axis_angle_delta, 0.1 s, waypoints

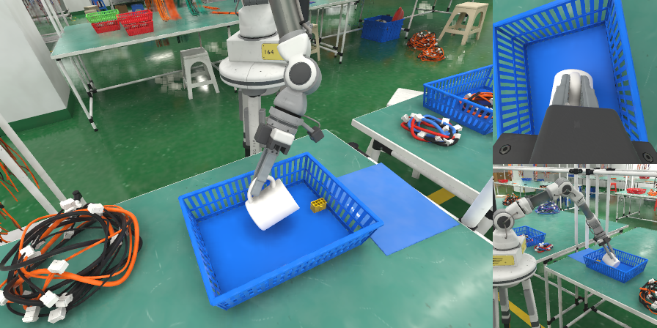R 637 181 117, 48 -29 -83, -82 -48 -31, 14. Camera 1003 325 510, -71 -31 -64, -33 94 -8

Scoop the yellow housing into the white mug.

position: 7.0 -4.2 0.0; rotation: 0.31 0.58 0.76 6.2; gripper: 0.0
